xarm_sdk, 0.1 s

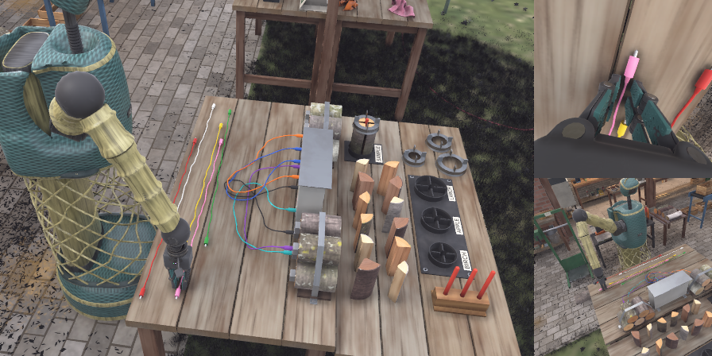R 473 -631 20, -1 -2 -100, -100 9 0, 20. Base. Camera 710 -1628 1405, 2 74 -68, 100 2 5
arm.set_servo_cartesian([472.6, -630.8, 20.3, 179.8, -1.2, -95.3])
arm.set_gripper_position(152)
base.move(0.0, 0.0, 0.0)

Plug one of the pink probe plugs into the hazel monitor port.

arm.set_servo_cartesian([473.5, -630.7, 17.7, 179.8, -1.2, -95.3])
